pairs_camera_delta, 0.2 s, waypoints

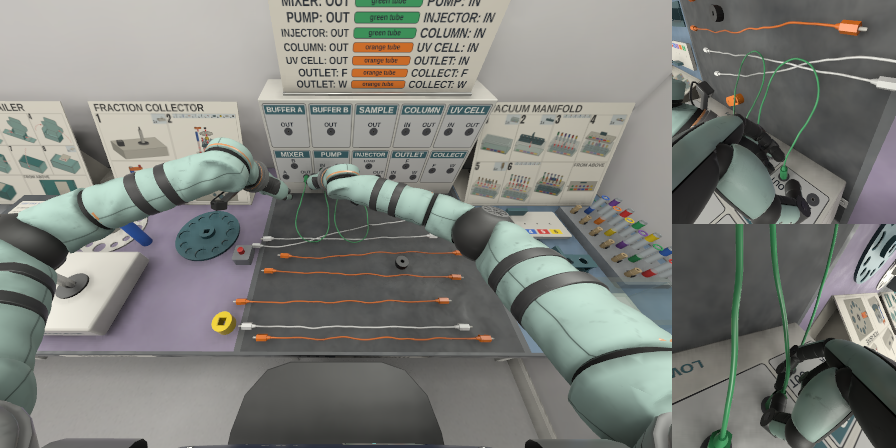R -43 -155 691, 14 -54 83, -92 25 31, 0, tips 17 29 87, 20 45 90, 6 38 53. L -163 -89 585, -32 -17 93, -89 -29 -36, 13, tips 14 -21 91, 14 -58 91, 5 -36 62. Base. Head 0 46. Camera 1392, 0 -63 -78

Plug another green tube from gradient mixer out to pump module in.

R: position x=+3 y=-7 z=+9 rotation rx=-0.2 ry=+0.2 rz=-0.1 grip=-1 thumb thumb_x=-1 thumb_y=+8 thumb_z=-1 index index_x=-3 index_y=-6 index_z=-2 middle middle_x=+0 middle_y=+0 middle_z=+0 | L: position x=+1 y=-1 z=+3 rotation rx=-0.2 ry=+0.0 rz=+0.0 grip=+1 thumb thumb_x=+0 thumb_y=+0 thumb_z=+0 index index_x=+0 index_y=-1 index_z=+0 middle middle_x=+0 middle_y=+0 middle_z=+0 | base forward=+0 left=+0 turn_left=+0.0
